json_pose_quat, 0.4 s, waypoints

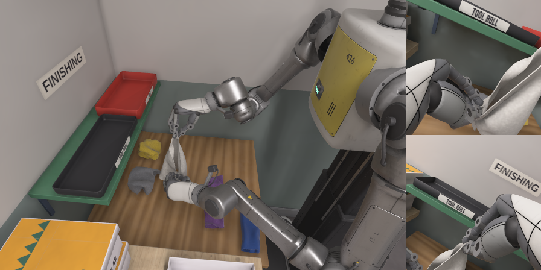R 551 -3 370, 37 19 -91, 92 6 39, 0, tips 17 43 135, 25 53 135, 7 51 136, -11 52 131. L 547 59 217, 22 -82 -53, -96 -26 0, 0, tips 18 -46 133, 26 -60 135, 7 -58 135, -11 -54 131. Base. Camera 437 574 885, 3 -75 -66, -100 -8 4
{"right": {"position": [0.551, -0.003, 0.370], "rotation": [0.076, 0.657, 0.723, 0.201], "gripper": 0.000, "thumb": [0.017, 0.043, 0.135], "index": [0.025, 0.053, 0.135], "middle": [0.007, 0.051, 0.136], "ring": [-0.011, 0.052, 0.131]}, "left": {"position": [0.547, 0.059, 0.217], "rotation": [0.295, 0.695, -0.531, 0.385], "gripper": 0.000, "thumb": [0.018, -0.046, 0.133], "index": [0.026, -0.060, 0.135], "middle": [0.007, -0.058, 0.135], "ring": [-0.011, -0.054, 0.131]}, "base": [0.000, 0.000, 0.000]}

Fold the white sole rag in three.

{"right": {"position": [0.551, -0.003, 0.371], "thumb": [0.020, 0.064, 0.128], "index": [0.022, 0.041, 0.131], "middle": [0.006, 0.046, 0.133]}, "left": {"position": [0.547, 0.058, 0.216], "rotation": [0.286, 0.698, -0.534, 0.381], "thumb": [0.018, -0.055, 0.129], "index": [0.024, -0.053, 0.132], "middle": [0.006, -0.055, 0.133], "ring": [-0.011, -0.056, 0.131]}}
